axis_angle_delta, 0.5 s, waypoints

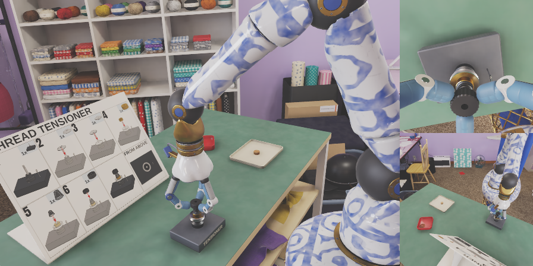R 440 63 79, -2 -1 -100, -80 -60 2, 26, tips 0 -22 133, 17 10 133, -19 9 132. Base. Camera 125 623 565, 42 -81 -42, -90 -43 -7

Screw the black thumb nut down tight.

position: 0.1 -0.1 0.0; rotation: 0.02 0.01 1.00 66.9; gripper: 3.0; thumb: 0.0 -0.1 0.0; index: 0.3 0.1 0.0; middle: -0.2 0.2 0.0
base: 0.0 0.0 0.0
